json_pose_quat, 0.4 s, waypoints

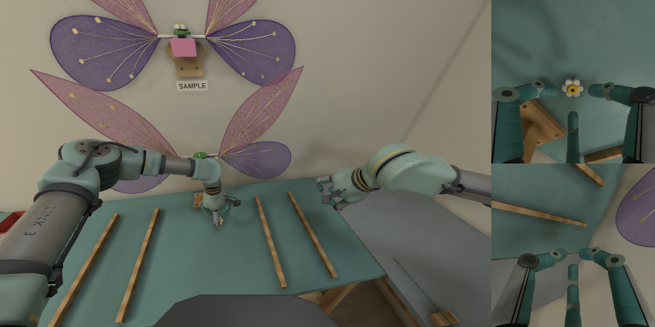R 496 -266 217, 56 9 -82, 83 -4 56, 23, tips 0 -19 146, 17 10 146, -16 9 146. L 537 112 41, 0 0 -100, -99 -17 0, 50, tips 0 33 135, 28 -16 134, -28 -16 134. Base. Head 0 34. Camera 114 -2 597, 82 0 -57, 0 -100 0
{"right": {"position": [0.496, -0.266, 0.217], "rotation": [0.171, 0.680, 0.671, 0.242], "gripper": 0.023, "thumb": [0.000, -0.019, 0.146], "index": [0.017, 0.010, 0.146], "middle": [-0.016, 0.009, 0.146]}, "left": {"position": [0.537, 0.112, 0.041], "rotation": [0.001, 0.764, -0.646, -0.001], "gripper": 0.050, "thumb": [0.000, 0.033, 0.135], "index": [0.028, -0.016, 0.134], "middle": [-0.028, -0.016, 0.134]}, "base": [0.000, 0.000, 0.000], "head": [-0.001, 0.602]}

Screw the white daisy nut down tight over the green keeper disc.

{"right": {"thumb": [0.000, -0.020, 0.146], "index": [0.018, 0.011, 0.146], "middle": [-0.017, 0.010, 0.146]}, "left": {"position": [0.539, 0.112, 0.011], "gripper": 0.044, "index": [0.026, -0.015, 0.132], "middle": [-0.025, -0.014, 0.132]}, "base": [-0.001, 0.000, 0.000], "head": [0.003, 0.604]}
